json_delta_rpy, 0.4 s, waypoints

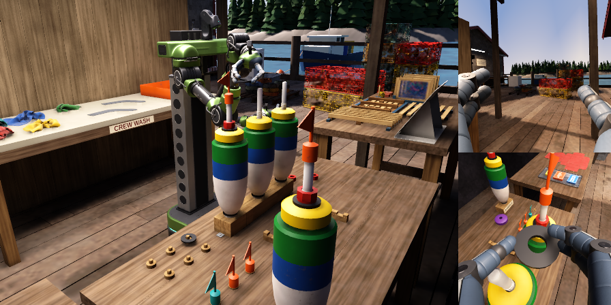R 666 -504 545, 35 -78 -52, -88 -47 12, 42, tips 0 -30 145, 12 24 145, -12 34 147. L 176 439 231, -39 84 38, 88 46 -12, 108, tips 0 63 145, 12 -62 147, -12 -62 146. Base. Camera 1429 -1553 726, -59 73 -34, 78 62 -1

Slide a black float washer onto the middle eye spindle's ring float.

{"right": {"position": {"x": 38.2, "y": 61.3, "z": -7.8}, "rotation": {"roll": 0.0, "pitch": 4.1, "yaw": 3.5}, "grip": 0.22, "thumb": {"thumb_x": 0.0, "thumb_y": 7.9, "thumb_z": -1.5}, "index": {"index_x": 0.0, "index_y": 0.6, "index_z": 0.1}, "middle": {"middle_x": 0.0, "middle_y": -13.5, "middle_z": -2.2}}, "left": {"position": {"x": 0.2, "y": 0.5, "z": -0.2}, "grip": 0.86, "thumb": {"thumb_x": 0.0, "thumb_y": 0.7, "thumb_z": 0.0}, "index": {"index_x": 0.0, "index_y": -0.2, "index_z": -0.1}, "middle": {"middle_x": 0.0, "middle_y": -0.8, "middle_z": -0.1}}, "base": {"forward": 0.2, "left": -0.2, "turn_left": 0.0}}
